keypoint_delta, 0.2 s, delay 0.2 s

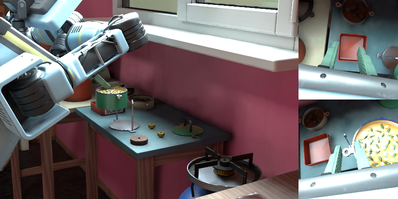R -159 367 1534, 64 69 33, 45 2 -89, 27. L -192 336 1707, 47 85 22, 42 1 -91, 40. Base. Camera 1255, 0 26 96, 100 -1 0

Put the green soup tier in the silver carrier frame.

R515500510513501473490500519 L500500500
